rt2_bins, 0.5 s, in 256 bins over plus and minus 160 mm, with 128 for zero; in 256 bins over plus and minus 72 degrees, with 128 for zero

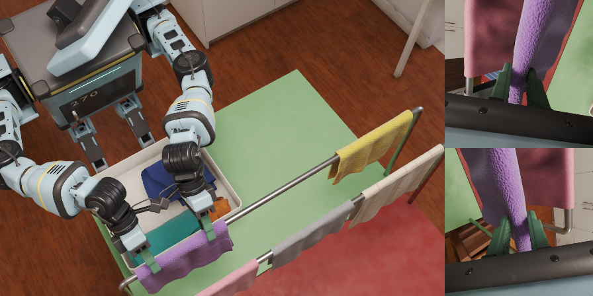R 744 -121 1202, 63 8 -77, 77 -1 64, 25. L 748 30 1201, 64 -11 -76, -77 1 -64, 21. Base. Camera 1148 -120 2372, -43 23 -87, 53 85 -4

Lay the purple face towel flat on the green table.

0 128 128 128 128 127 128 210 128 128 128 128 128 128 209 128 128 128
